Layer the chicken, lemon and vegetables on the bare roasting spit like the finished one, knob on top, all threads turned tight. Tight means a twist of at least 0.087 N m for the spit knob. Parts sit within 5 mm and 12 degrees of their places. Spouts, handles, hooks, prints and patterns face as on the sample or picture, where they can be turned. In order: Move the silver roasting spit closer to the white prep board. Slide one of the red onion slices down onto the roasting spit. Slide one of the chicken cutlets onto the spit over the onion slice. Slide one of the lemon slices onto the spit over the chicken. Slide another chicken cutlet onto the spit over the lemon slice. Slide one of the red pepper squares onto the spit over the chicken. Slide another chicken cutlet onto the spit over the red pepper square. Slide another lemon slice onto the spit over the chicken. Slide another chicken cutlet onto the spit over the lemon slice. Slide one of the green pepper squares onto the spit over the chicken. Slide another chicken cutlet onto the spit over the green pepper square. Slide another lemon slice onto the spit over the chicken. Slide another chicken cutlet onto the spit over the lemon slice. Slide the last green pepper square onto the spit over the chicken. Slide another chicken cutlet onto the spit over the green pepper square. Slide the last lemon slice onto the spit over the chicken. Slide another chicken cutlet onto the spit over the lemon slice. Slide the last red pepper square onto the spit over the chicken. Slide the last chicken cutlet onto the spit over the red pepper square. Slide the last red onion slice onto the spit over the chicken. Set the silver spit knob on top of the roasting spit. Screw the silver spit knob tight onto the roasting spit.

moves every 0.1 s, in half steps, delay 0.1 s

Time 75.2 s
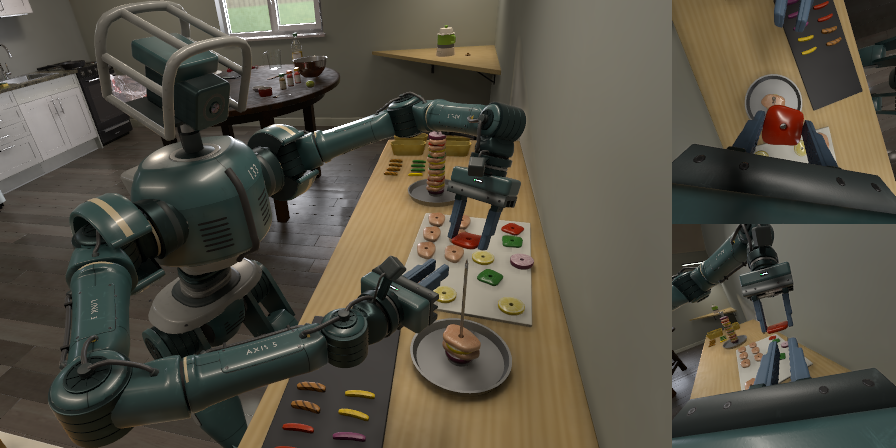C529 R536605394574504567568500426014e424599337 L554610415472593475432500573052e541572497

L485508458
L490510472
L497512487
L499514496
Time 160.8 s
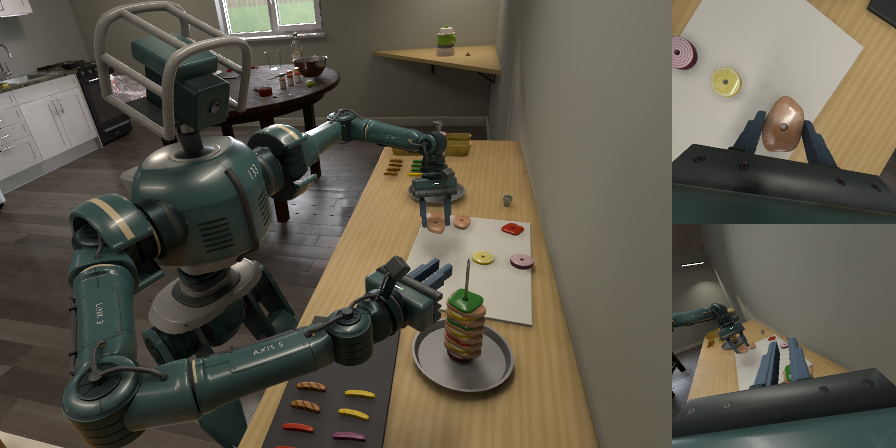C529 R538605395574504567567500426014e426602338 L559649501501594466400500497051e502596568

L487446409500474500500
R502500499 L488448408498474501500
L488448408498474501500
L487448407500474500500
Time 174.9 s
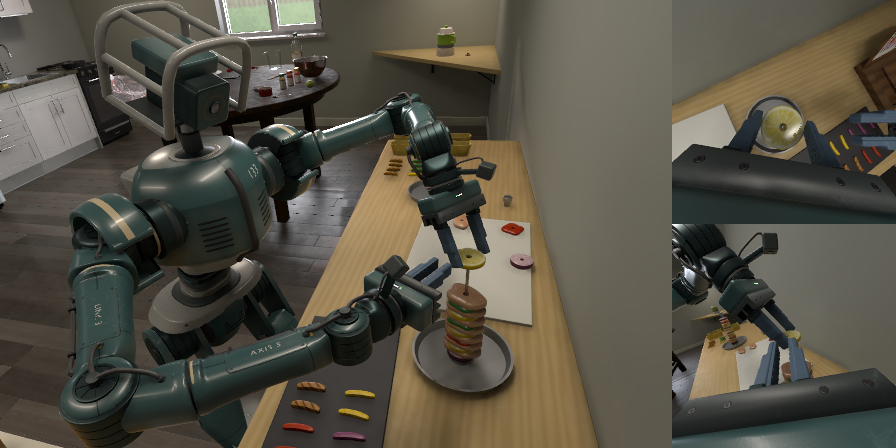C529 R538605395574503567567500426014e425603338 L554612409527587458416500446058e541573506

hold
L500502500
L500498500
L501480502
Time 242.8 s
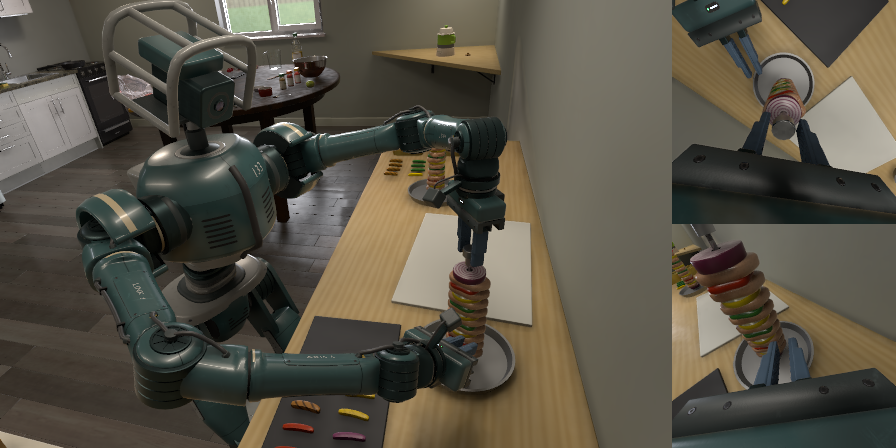C529 R548647390565547559567500426014e440601350 L554612411500600500470500595038e542576482

R472570544484500518500 L500500500500394500500
R477546532487500513500 L500500500499394498500
R485532520492500509500 L500500500499392498500
R494530508 L500500500500394500500
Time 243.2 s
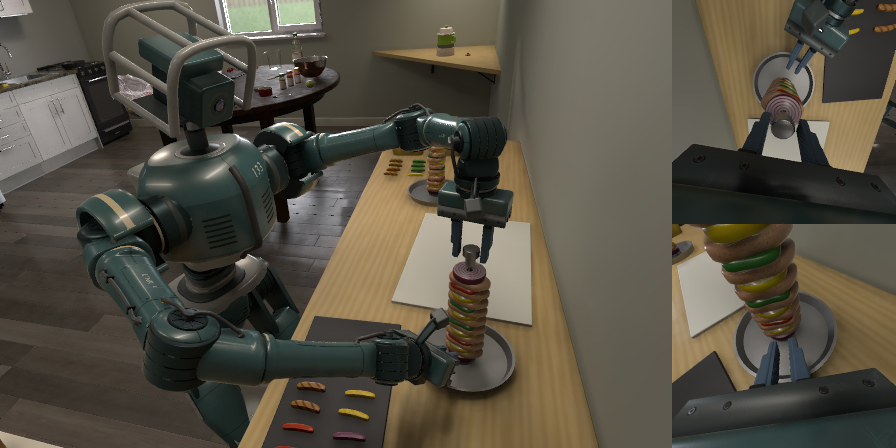C529 R543661398559561553567500426014e445596353 L554612411500600500406500535038e542574482

R498538504 L500500500500394500500
R501540502 L500500500500394500500
R500538500 L500500500500394500500
R500534500 L500500500500394500500e497488503
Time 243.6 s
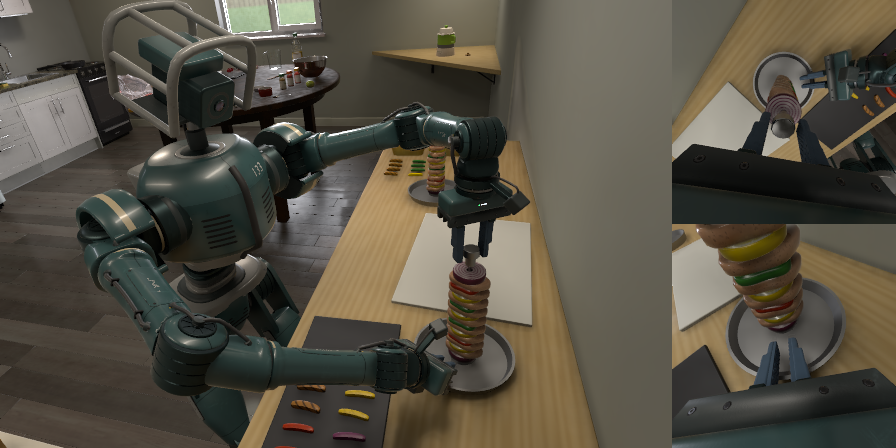C529 R543668399558562553567500426014e446600354 L554612411500600500406500467038e542574482

R500526500 L500500500500392500500
R500518500 L500498500500394500500
R499518498 L501500502500394500500
L502502499500394500500
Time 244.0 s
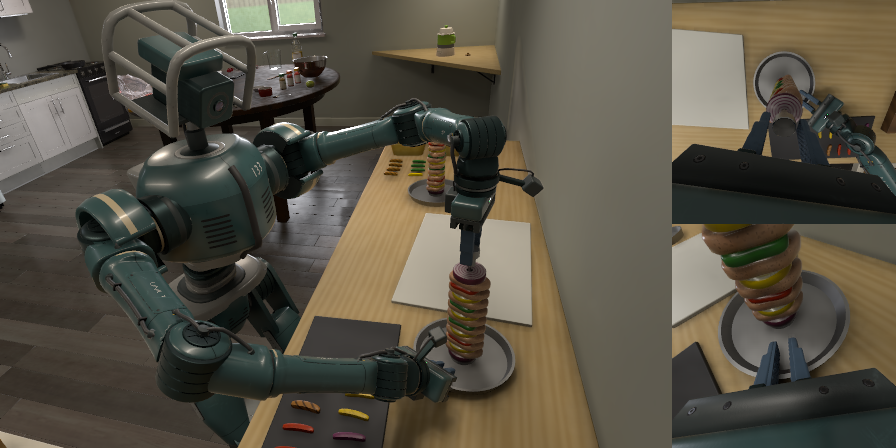C529 R543672399559561553567499426014e446605355 L554612411500600500467500405038e542571483

R497520500 L502502499500392500500
L502502499500392500500
L502500499500392500500
L502500499500394500500
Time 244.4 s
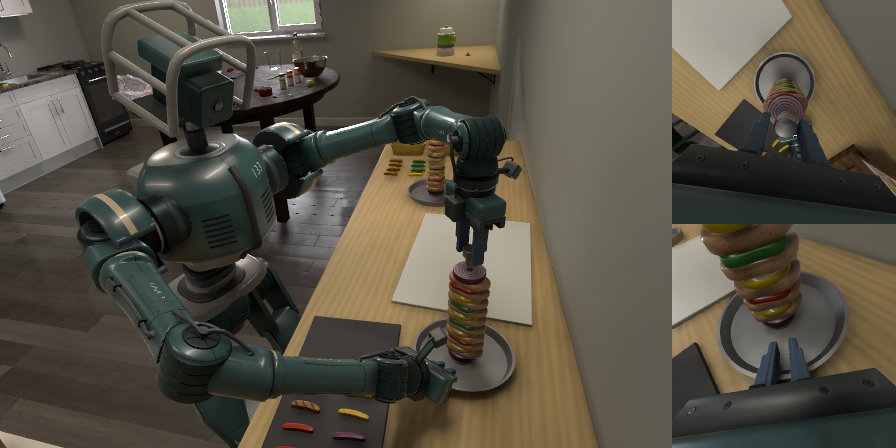C529 R543672398559560553567499426014e446606355 L554612411500600500546500411038e541570483

L502502499500394500500
L502502499500394500500
L503500500500400500500
L503500500500436500500
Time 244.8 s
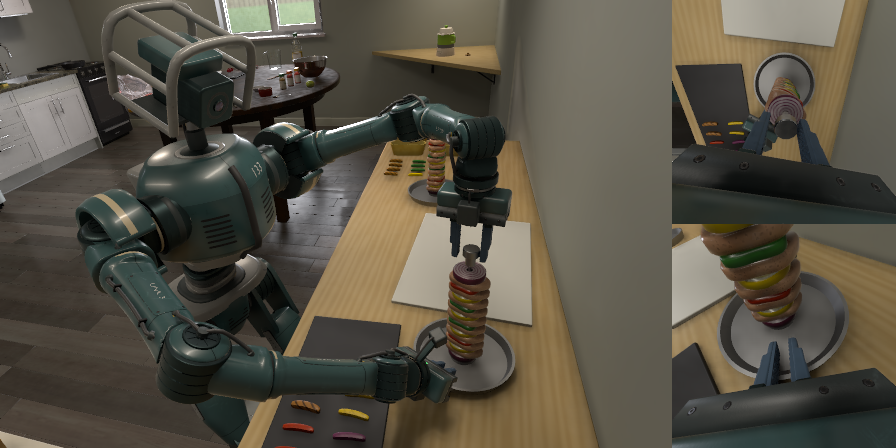C529 R543672398560560553567499426014e446606355 L554612411500600500595500469038e541569483

hold
L503502497
R494520500
L502502499500500500497
L502504499500500500496
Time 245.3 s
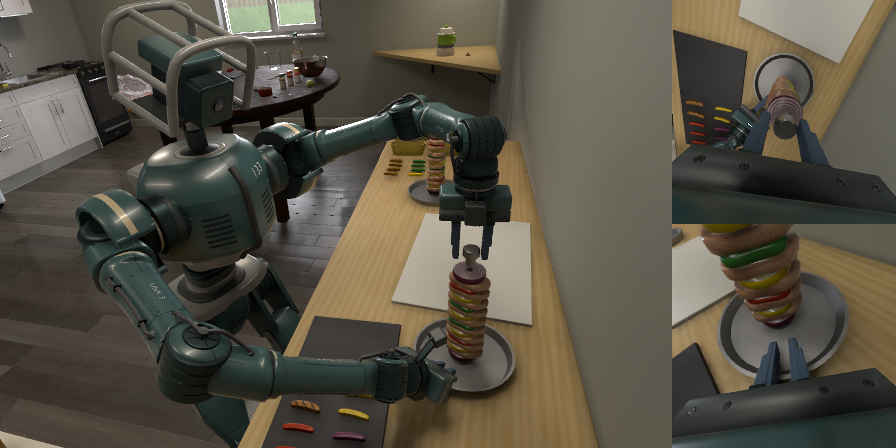C529 R543672398560560553567499426014e446606355 L554612411500600500598500478038e541568483

L502504499500500500497
L502504499
L500504500501508502497
L500502500501544502500e500498500
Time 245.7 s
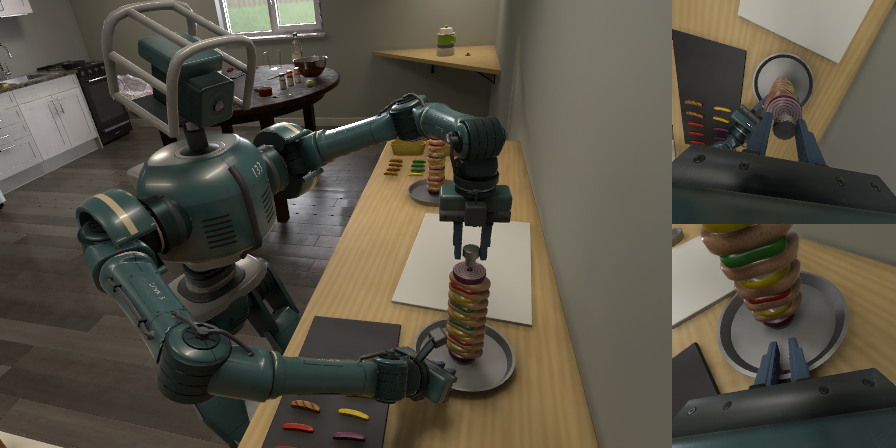C529 R543672398560560553567499426014e446606355 L554612411501600500598499479032e541569483

L499502498501584502497
L499502498501604502500
L499502498501608502500
L497502500501610502500
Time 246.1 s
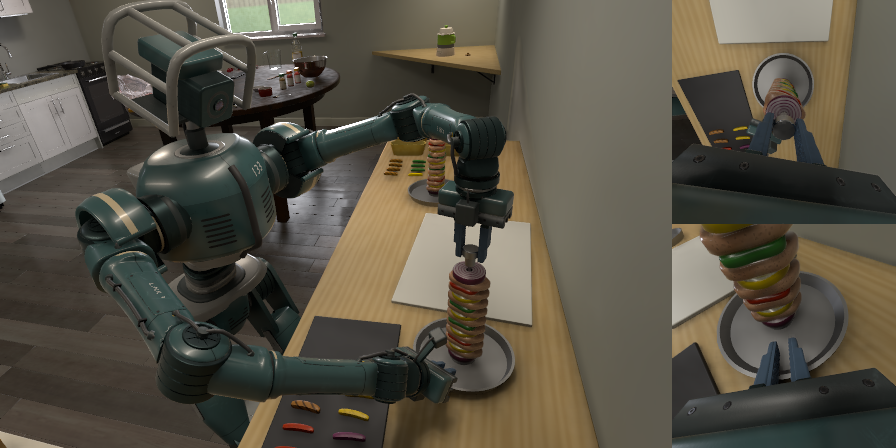C529 R543672398560560553567499426014e446606355 L555612411501600500568499426029e541570483

L497502500501608502500
L497502500501610502500
L497502500501608502500
L497502500501608502500
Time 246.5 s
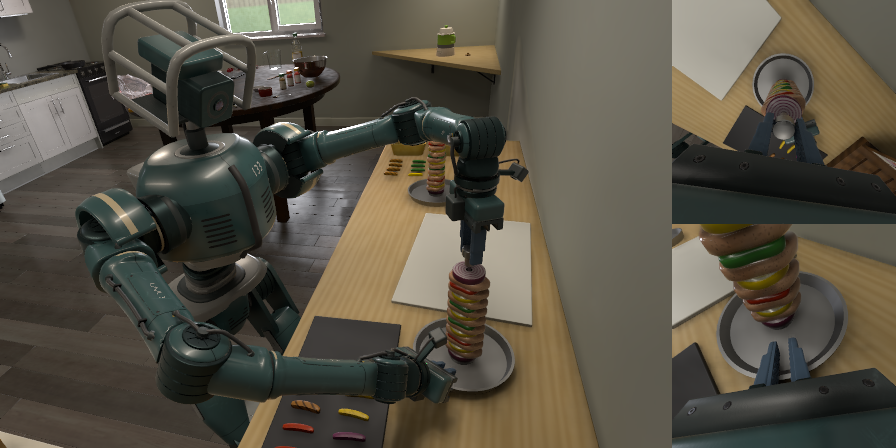C529 R543672398560560553567499426014e446606355 L555612411501600499494499400029e542572483

L497502500501608502500
L498502501503606500500
L498502501503608500500e499500498
L498502501503608500500
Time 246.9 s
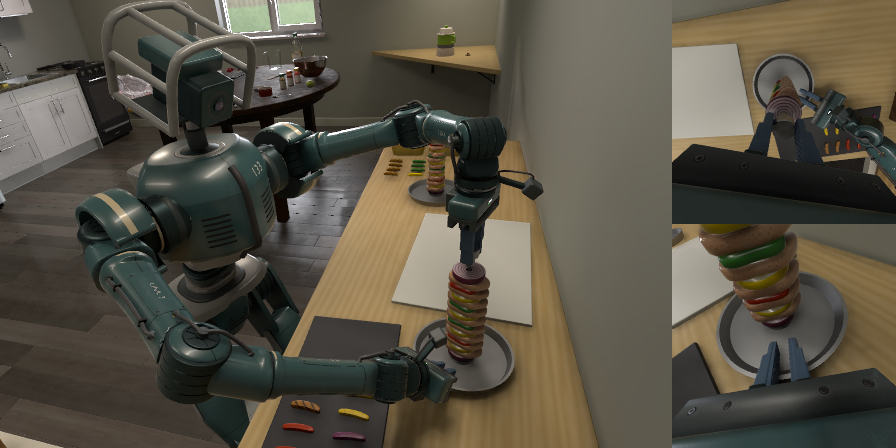C529 R543672398560560553567499426014e445606355 L554612410501600499425500434029e542573483

L498502501501608502500
L498502501501608502500
L500502503503608500500
L500502503503608500500
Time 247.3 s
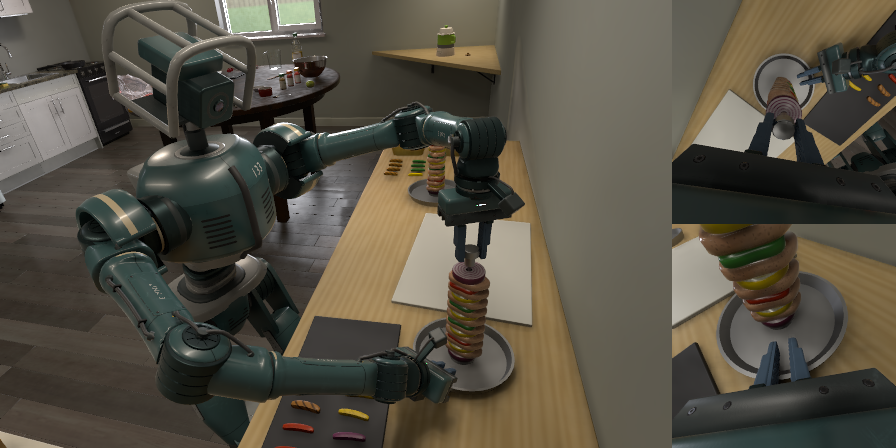C529 R543672398560560553567499426014e445606355 L554612410500600499400500509029e542574482

L501502502501606502500
L501502502501608502500
L501502502500608500500
L501502502500606500500
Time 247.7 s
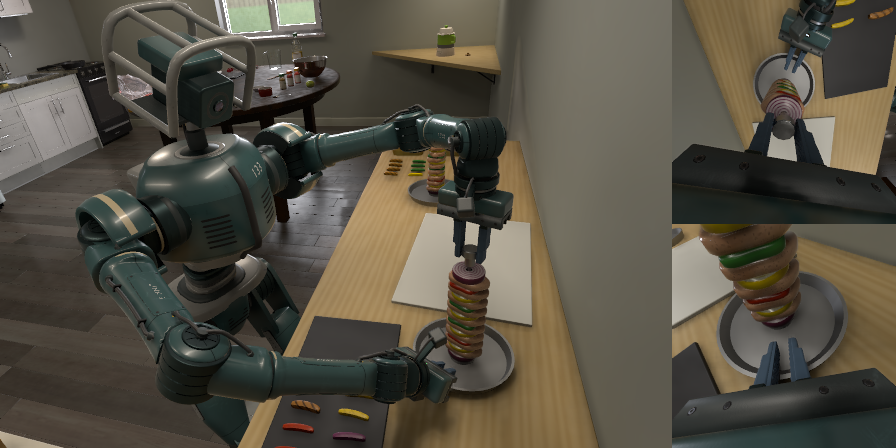C529 R543672398560560553567499426014e446606355 L554612411500600500437500577029e542576482

L501502502503606500500
L503502500503606500500
L503502500500606500500e500496500
L503502500500606500500
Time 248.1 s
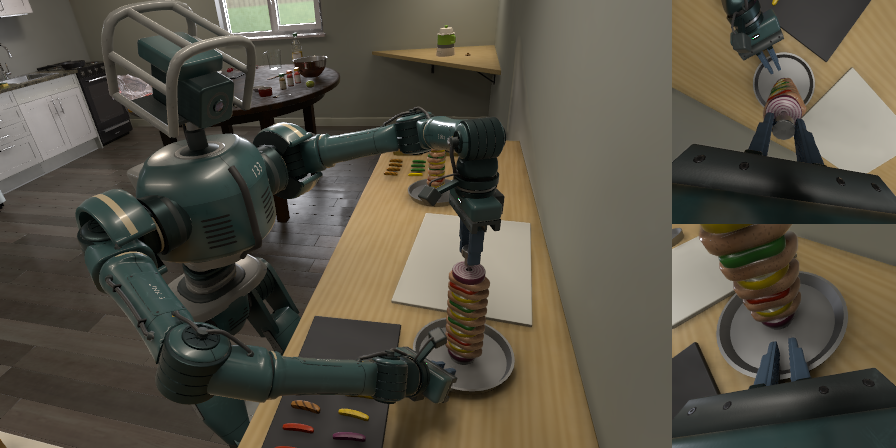C529 R543672398560560553567499426014e446606355 L554612411500600500512500599029e543576482

L502502499500606500500
L502502499501606502500
L502502499502598499500
L502502499500560500500
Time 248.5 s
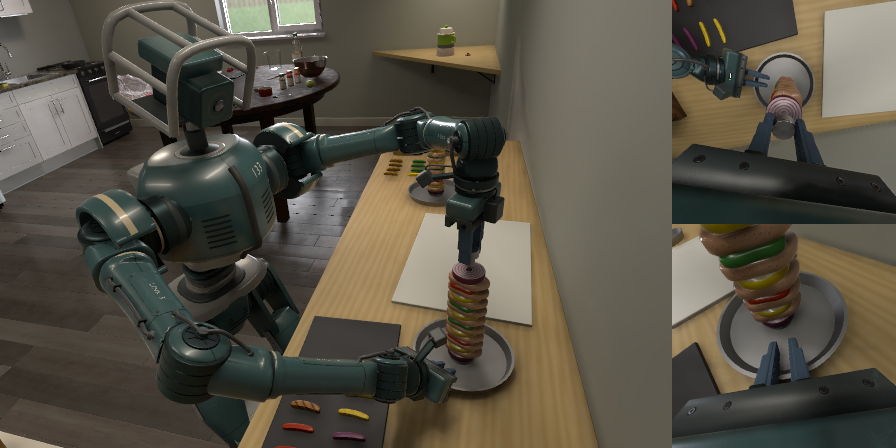C529 R543672398560560553567499426014e446606355 L554612411500600500573500569029e543577482

L502502499500522500500
hold
hold
L500502497501500502509
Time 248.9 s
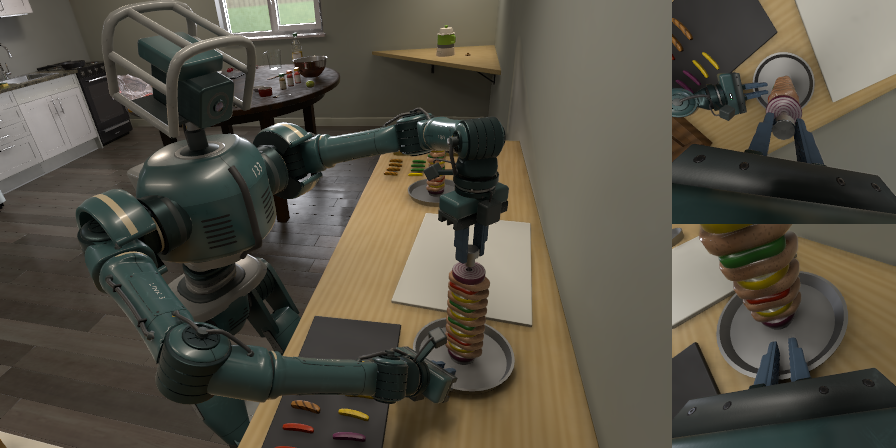C529 R543672398560560553567499426014e446606355 L554612411500600500589500546029e543577482

hold
L500500497500500500500
hold
L504500499500492500500
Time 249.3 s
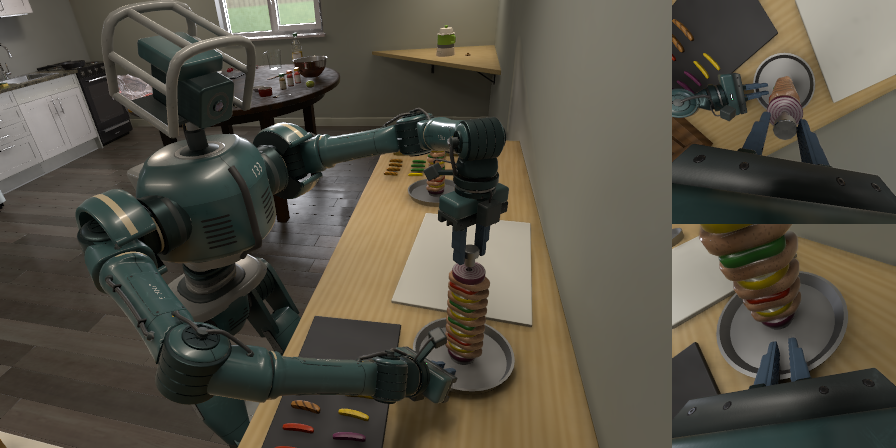C529 R543672398560560553567499426014e446606355 L554612411500600500589500546038e543577481

L504502499500454500500
L502502499500416500500
L502502499500398500500
L502502499500394500500
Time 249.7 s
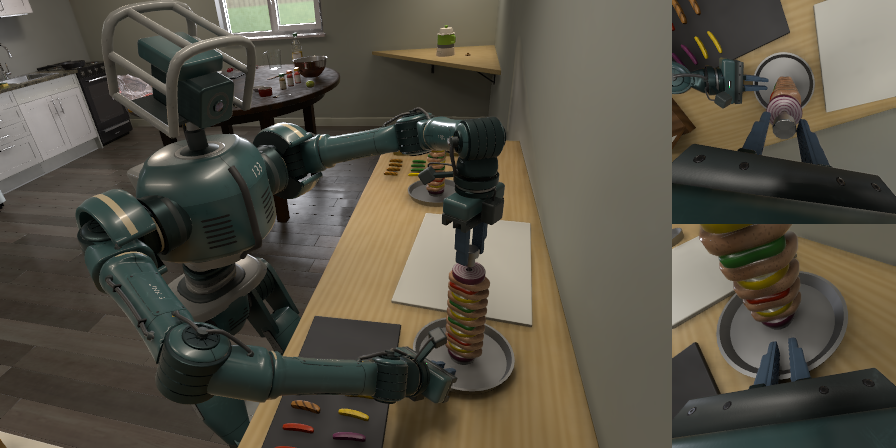C529 R543672398560560553567499426014e446606355 L554612411500600500562500579038e543577482

L502502499500392500500
L502500499500392500500
L503500500498394501500
L503502500498394501500e500488506
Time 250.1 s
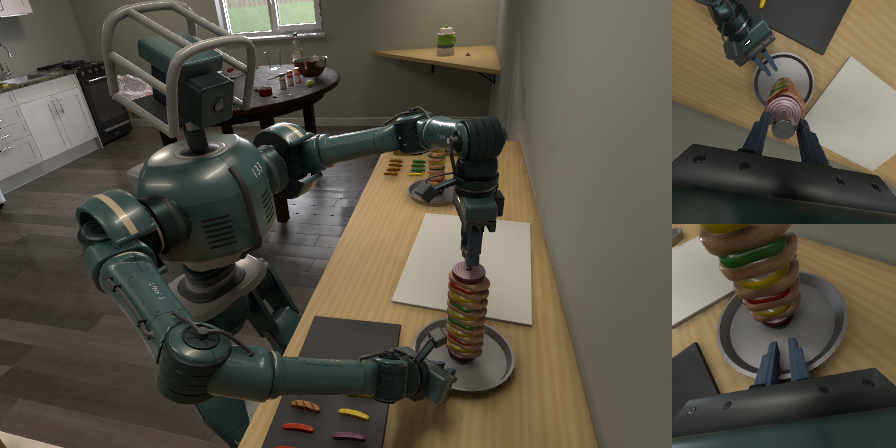C529 R543672398560560553567499426014e446606355 L554612411500600500486500599038e542576482

L502504499500394500500
L502502499500392500500
L502502499500394500500
L503502500500394500500
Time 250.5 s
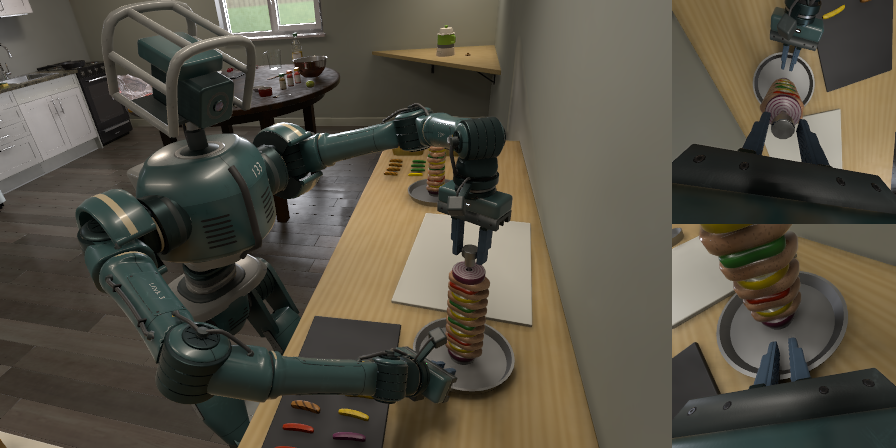C529 R543672398560560553567499426014e446606355 L554612411500600500419500559038e542574482

L502502499500392500500
L502502499500394500500
L502502499500394500500
L503502497500392500500
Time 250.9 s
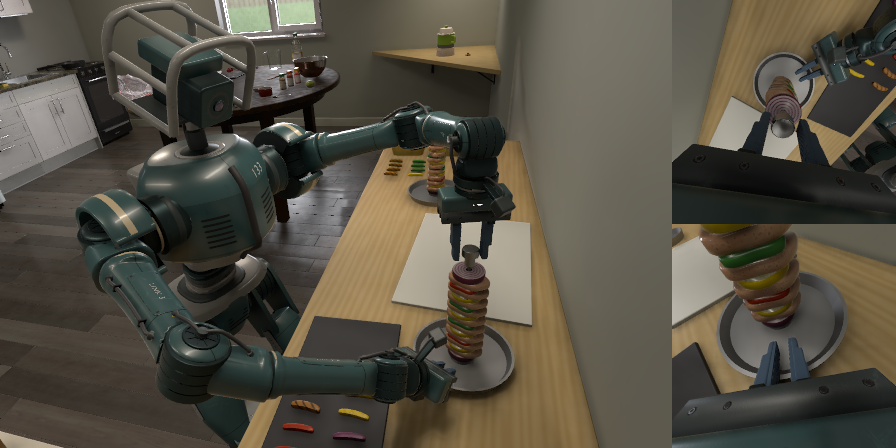C529 R543672398560560553567499426014e446606355 L554612411500600500400500493038e542574483

L504502499500392500500
L502500499500394500500
L502500499500394500500
L502502499500394500500
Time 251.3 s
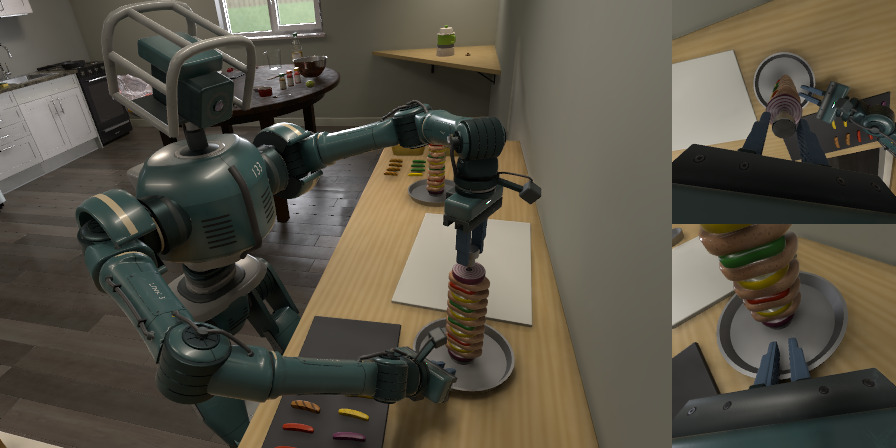C529 R543672398560560553567499426014e446606355 L554612411500600500443500418038e542572483

L503502500500392500500
L503502500500392500500
L502502499500394500500e497486503
L502502499500394500500
